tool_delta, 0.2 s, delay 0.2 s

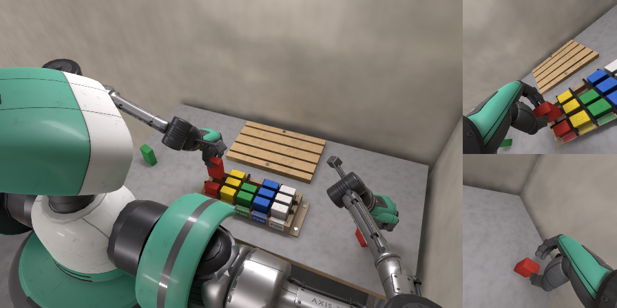R 294 786 460, 0 100 0, 98 0 19, 38, tips 15 20 124, 24 73 126, 6 73 125, -10 41 66, -21 39 60. L -112 724 651, 0 100 -1, -42 -1 -91, 21, tips 15 -28 124, 23 -63 125, 6 -64 125, -10 -42 56, -22 -42 51. Base. Camera 882, -6 73 68, 100 8 0

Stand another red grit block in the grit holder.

R500499505500500500495t500504500i499497500m500498500r500500499l500500500 L499499510500499499485t501488497i499507498m500506498r500500500l501501501 B500500500
